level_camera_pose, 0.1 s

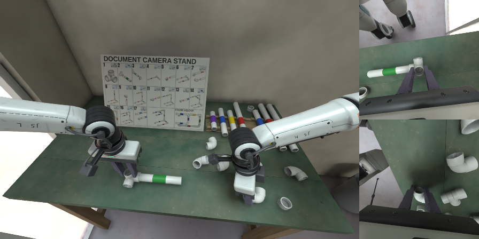R 235 519 167, 32 94 -15, 40 1 92, 32. L -180 486 232, 0 100 2, -100 -1 8, 32. Base. Head -10 44. Camera 536, 0 69 72, 100 0 0
R559630292532594485540501592032 L455621308500600502400499508032 B500500500 E500500

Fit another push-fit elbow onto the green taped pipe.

R559626292532594485540501592023 L455621308500600502400500508022
